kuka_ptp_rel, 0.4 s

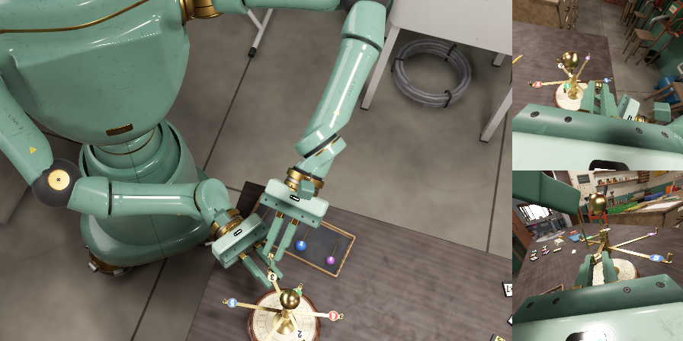R joints 72 -16 -103 58 -7 -71 -51, 601 206 111, 94 34 -5, 34 -94 0, 17. L joints -55 120 46 109 111 -9 -12, 580 213 201, 60 -61 -51, -72 -70 -1, 12. Torso joints 301. Camera 912 50 1185, -45 17 -88, 32 95 2

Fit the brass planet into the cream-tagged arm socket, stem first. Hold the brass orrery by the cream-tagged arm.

R: GRIP(0.0)
L: PTP_REL {A1 0.19, A2 1.60, A3 -2.24, A4 -0.42, A5 -2.08, A6 2.28, A7 0.87}
L: GRIP(0.0)
